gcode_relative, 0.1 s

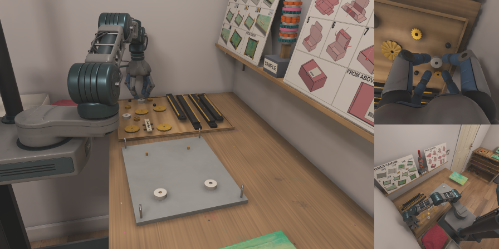R 375 457 52, 0 0 -100, 57 82 0, 43, tips 0 -31 157, 31 0 157, 0 31 157, -31 0 157. Base. Camera 280 -845 520, 21 87 -44, 97 -24 1

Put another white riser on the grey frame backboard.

G91 G1 X0.6 Y-0.2 Z-3.6 A0.0 B0.0 C0.0 S43.7
